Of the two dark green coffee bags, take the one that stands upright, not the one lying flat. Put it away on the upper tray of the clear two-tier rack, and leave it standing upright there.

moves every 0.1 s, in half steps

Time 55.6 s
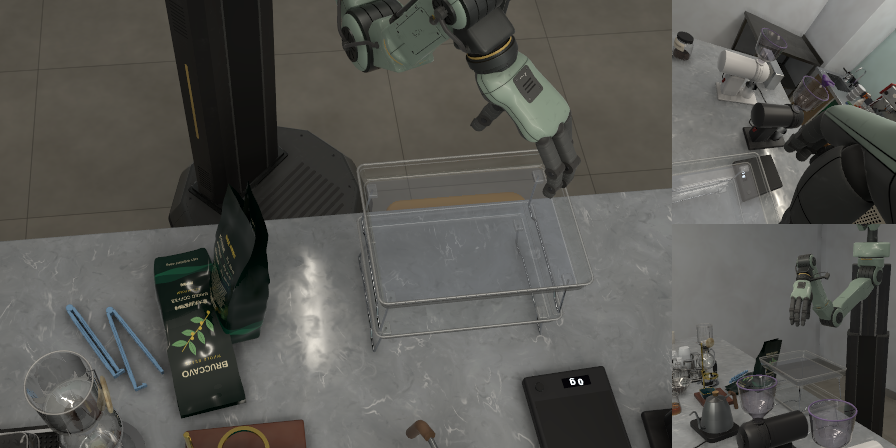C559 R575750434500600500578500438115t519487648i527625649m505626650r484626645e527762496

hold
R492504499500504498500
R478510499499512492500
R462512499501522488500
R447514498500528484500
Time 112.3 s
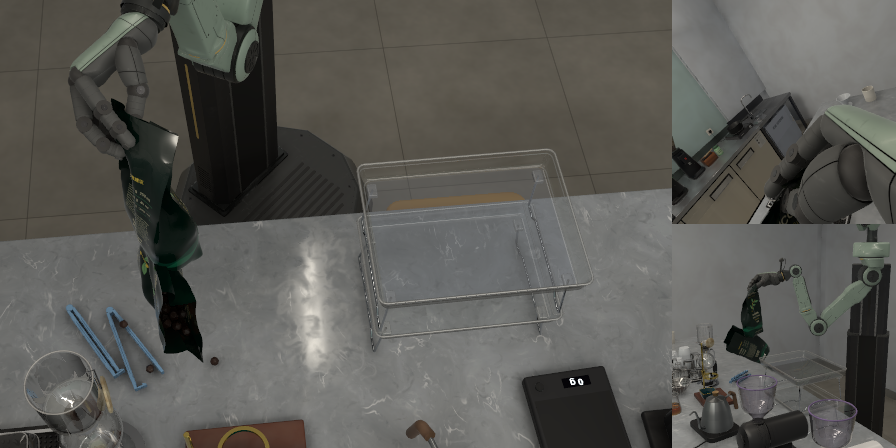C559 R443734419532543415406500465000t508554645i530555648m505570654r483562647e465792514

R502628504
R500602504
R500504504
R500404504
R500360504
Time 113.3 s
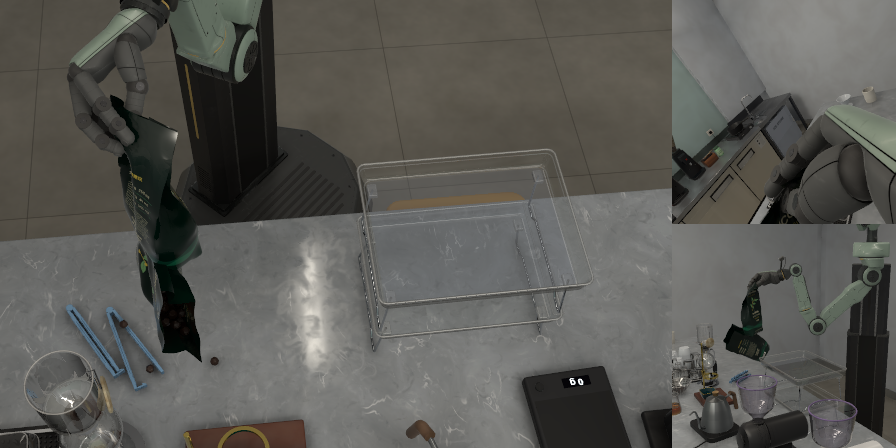C559 R443732419531543415406500465000t508554645i530555648m505570654r483562647e465790513

R500630502
R501616506
R501526506
R500418504
R500362504
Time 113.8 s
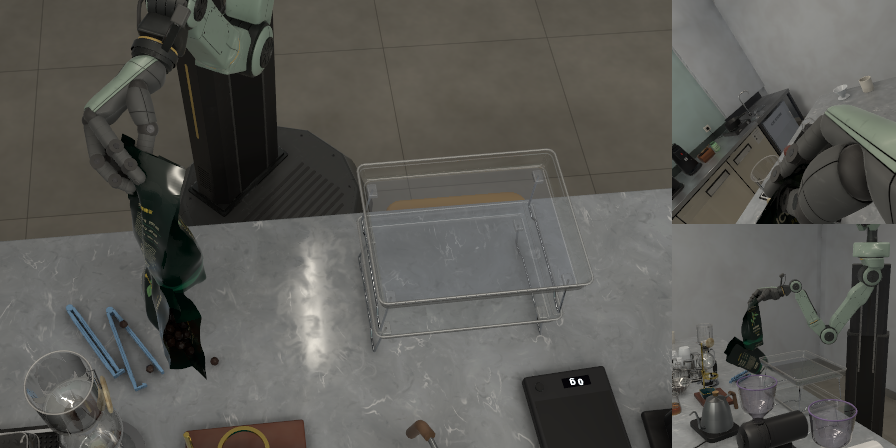C559 R443746419531542415406499465000t508554645i530555648m505570654r483562647e469800523

R500364504
R500368502
R500408504
R501462506
hold
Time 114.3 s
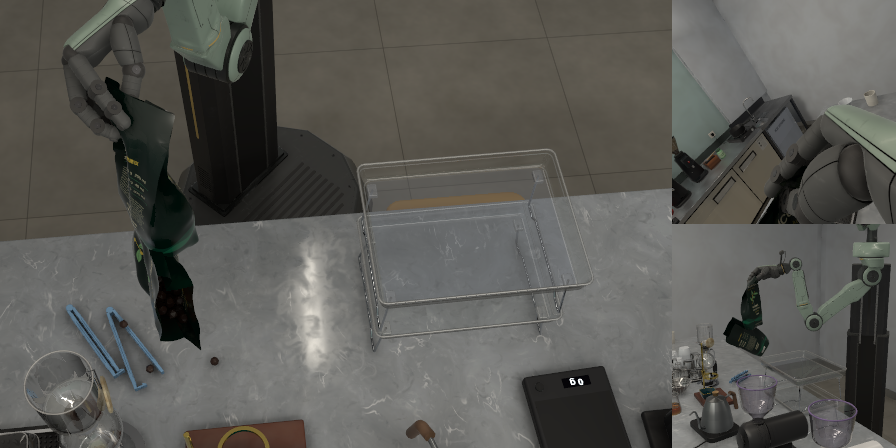C559 R443720419531543415406500465000t508554645i530555648m505570654r483562647e462782505

hold
hold
hold
hold
hold
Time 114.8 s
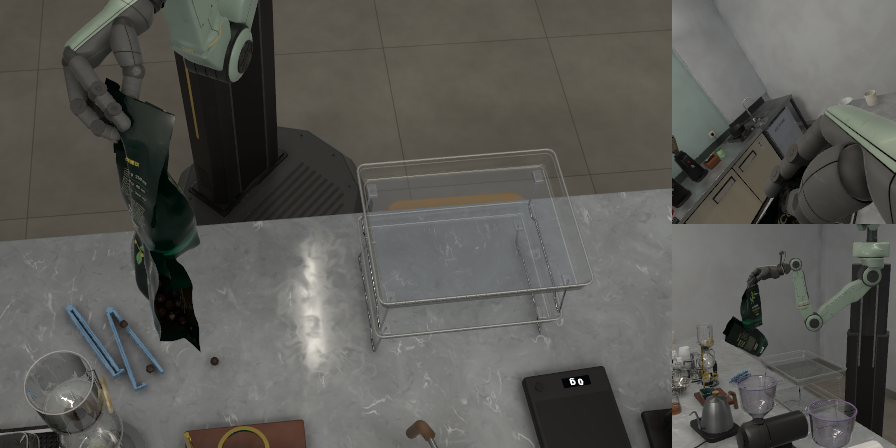C559 R443720419532542415406500465000t508554645i530555648m505570654r483562647e462782505

hold
R500494504
hold
hold
R503550510510500497500
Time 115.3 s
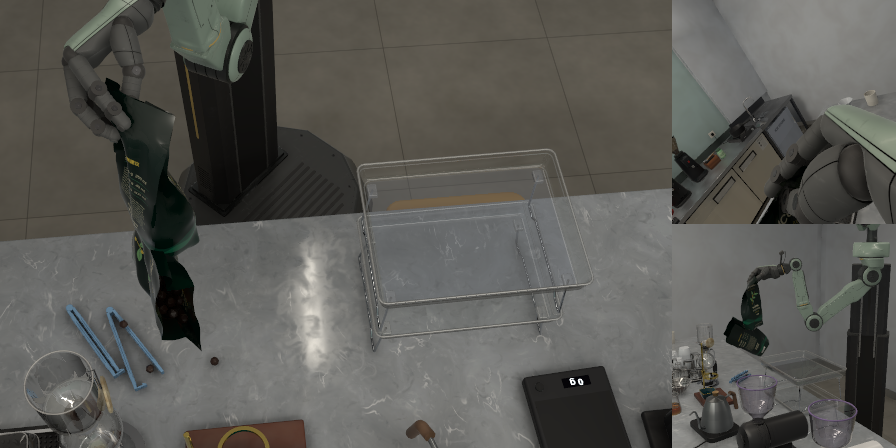C559 R443720419531542415406500465000t508554645i530555648m505570654r483562647e462782505

R506634517523500491500
R507688521531500488500
R504594514515500494500
R498424498488500503500
R492308487471500510500
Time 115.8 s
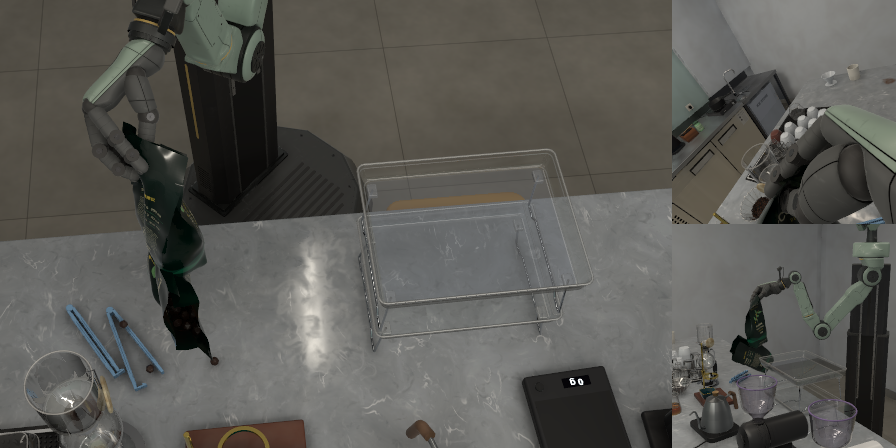C559 R444741421534550420406507465000t508554645i530555648m505570654r483563647e465792514

R496392497487500506500
R503566512512500497500
R508682519529500488500
R505602509515500494500
R498422496488500503500
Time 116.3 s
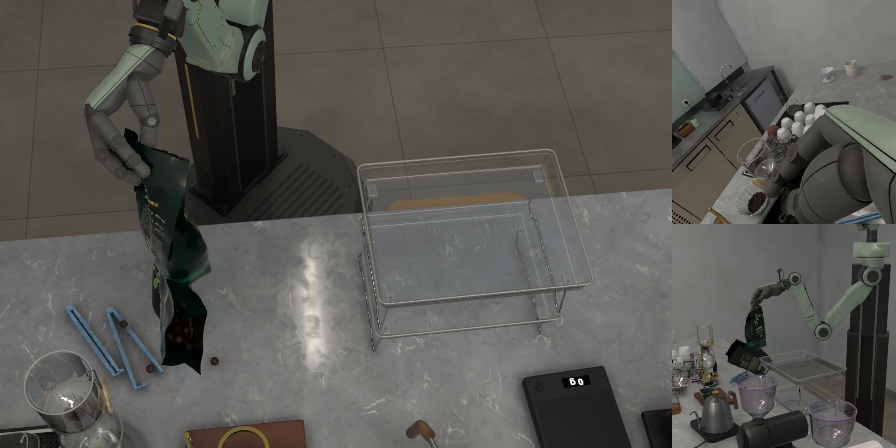C559 R444750422534553423407511466000t508554645i530555648m505571654r483564648e467795518

R493310489471500510500
R494394501485500506500
R502568514514500496500
R508682519531500488500
R507600507515500494500
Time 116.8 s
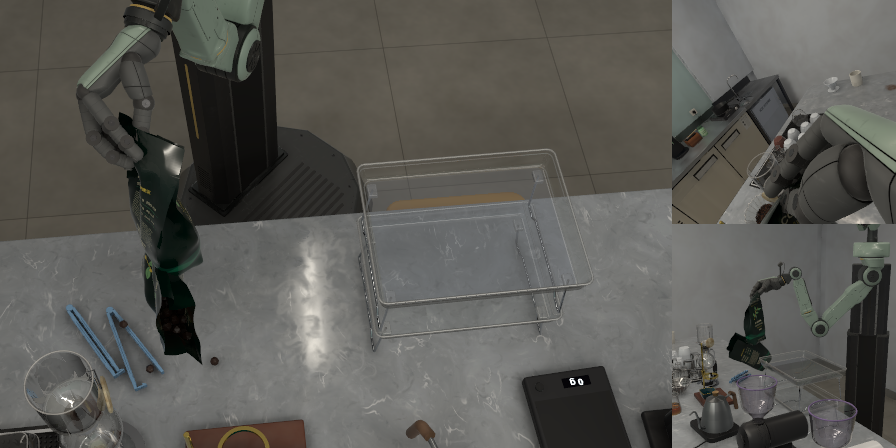C559 R444747422534553422407510466000t508554645i530555648m505571654r483563647e466794516

R499422494486500504500
R493310489471500510500
R494394501487500506500
R502568514514500496500
R508682517529500488500
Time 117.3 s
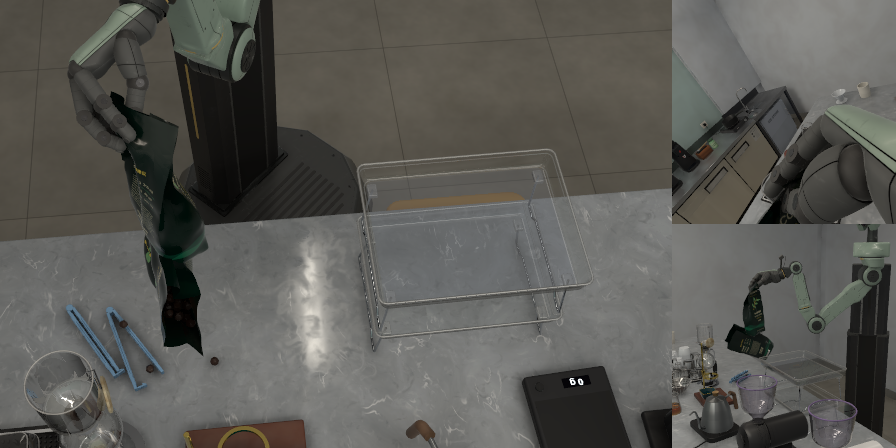C559 R443734421533549419406505465000t508554645i530555648m505571654r484561647e464788511

R507600509515500492500
R500420496488500503500
R491310489471500512500
R494396501485500506500
R502570514513500494500
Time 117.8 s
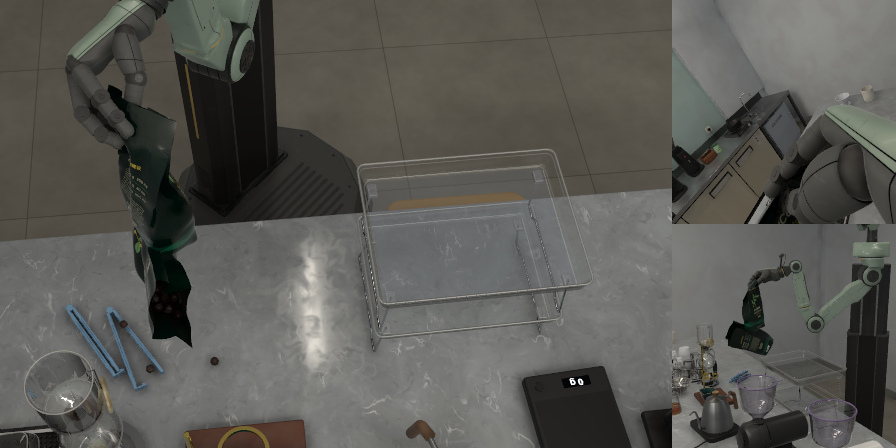C559 R443726420532545416406502465000t508554645i530555648m505571654r484561646e463784507

R508684517531500488500
R507600507515500494500
R501422496486500504500
R493310491471500512500
R491338495477500509500
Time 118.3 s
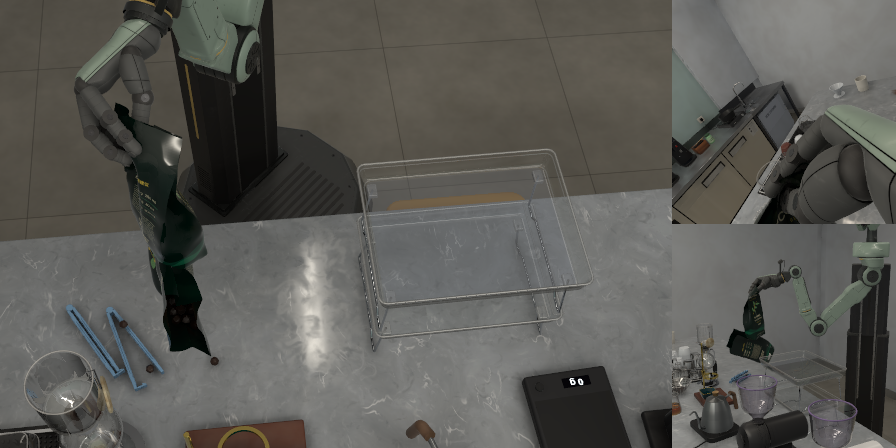C559 R444729420533546417406503465000t508554645i530555648m505571654r483562647e463786509

R496426499
R500486500498500500500
hold
hold
hold
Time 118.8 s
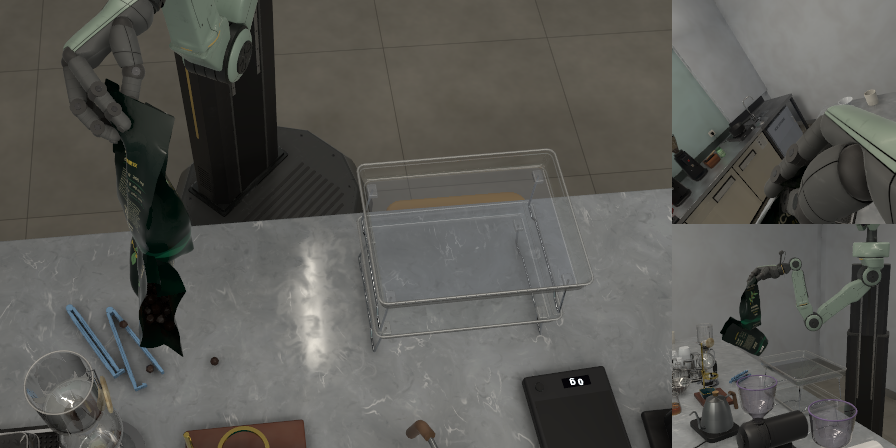C559 R443720419532543415406500465000t508554645i530555648m505571654r483562647e462782505

hold
hold
hold
hold
hold
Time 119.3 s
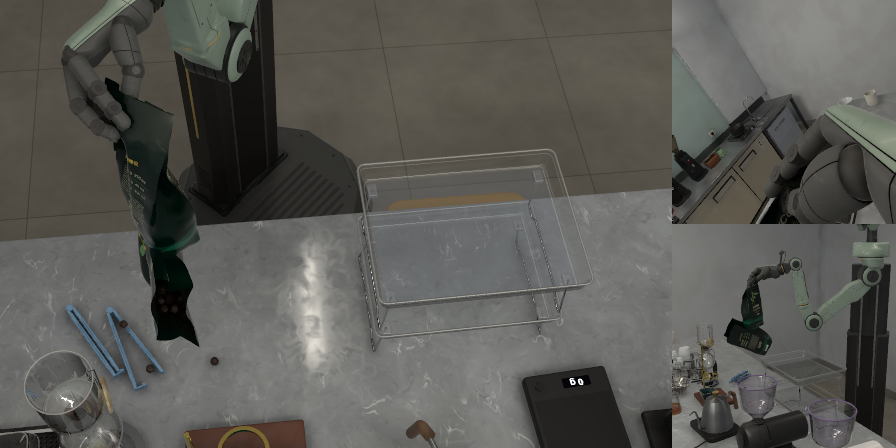C559 R443720419532543415406500465000t508554645i530555648m505571654r483561647e462782505

R505508505
R509522507
R511530507
R511526509
R511526509
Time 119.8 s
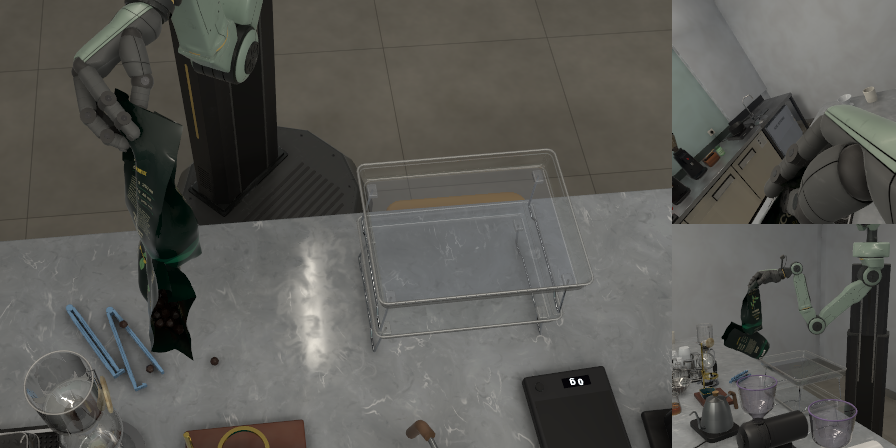C559 R445727420532543415406500465000t508554645i530555648m505571654r483562647e465787509

R511526509
R511528509
R511528509
R511526507
R511538509502500498500
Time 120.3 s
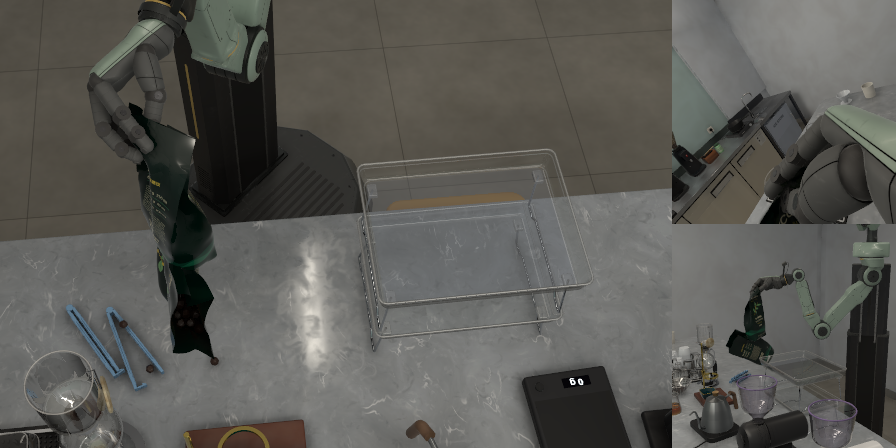C559 R448736421532543415406500465000t508554645i530555648m505571654r483561647e469794515

R510602515513500494500
R509668521527500491500
R507680523531500488500
R501542510508500497500
R495382493483500506500
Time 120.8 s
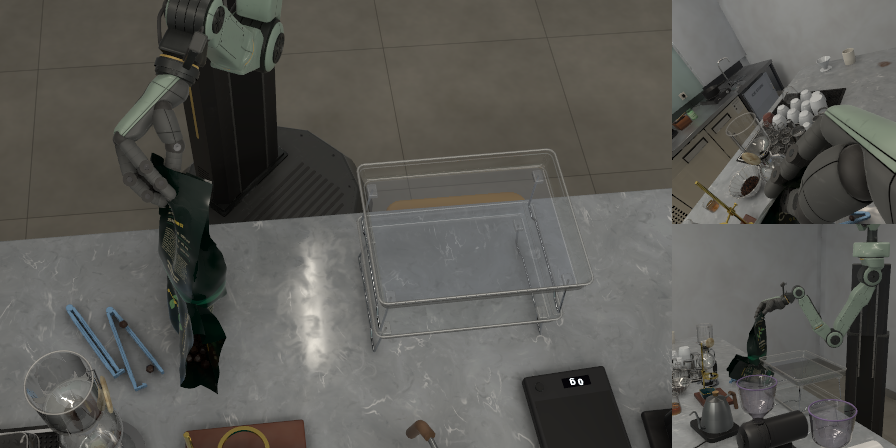C559 R450766425535553422407510465000t508554645i530554648m505571654r483565648e474806531

R492308483471500512500
R496428497490500503500
R504592516517500494500
R509688523533500488500
R505582511513500494500
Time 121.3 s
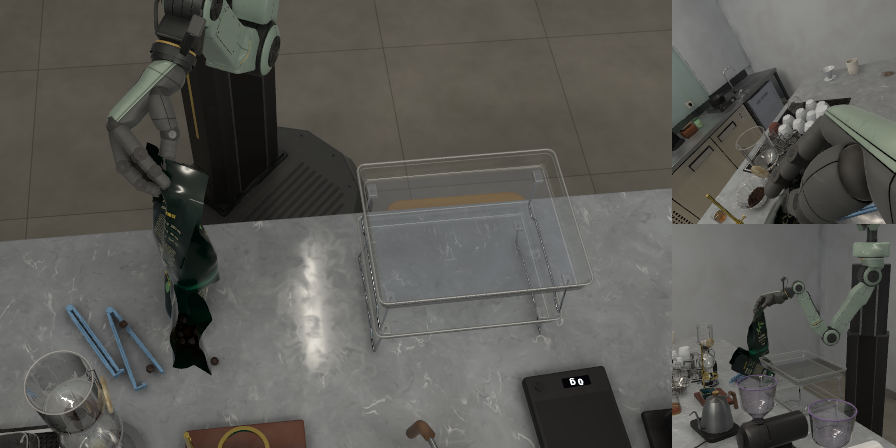C559 R450766425535554423407511466000t508554645i530554648m505571654r483563647e474805530

R497408494484500504500
R490310485471500512500
R493396495485500506500
R503566512511500495500
R509684521531500488500
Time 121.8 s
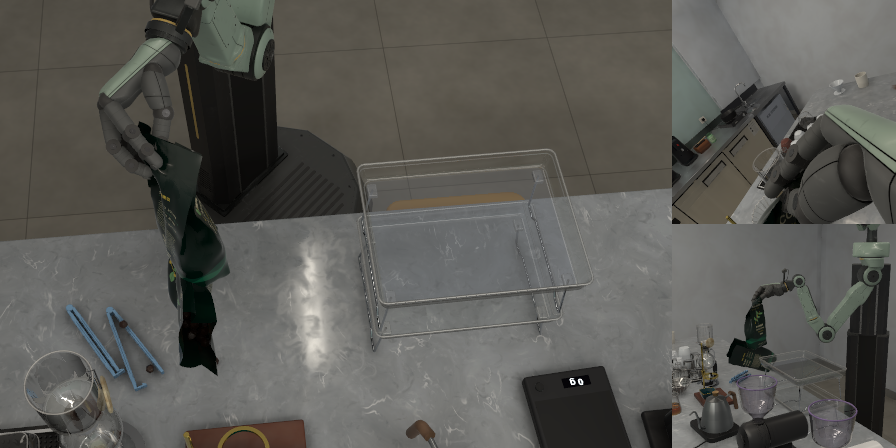C559 R449752423533548419407506465000t508554645i530554648m505571654r484561647e472801523

R506612515
R498438498490500503500
R492324485473500511500
R495368491481500508500
R501532510506500497500
